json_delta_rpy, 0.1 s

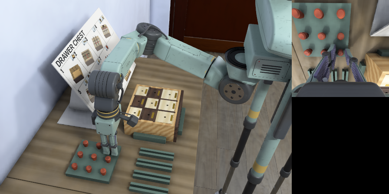R 602 275 37, 0 0 -100, 1 -100 0, 26. Base. Camera 383 802 720, 16 -74 -65, -98 -21 0

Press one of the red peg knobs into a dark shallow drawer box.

{"arm": {"rotation": {"roll": 0.0, "pitch": 0.0, "yaw": -0.2}, "grip": 0.06}}
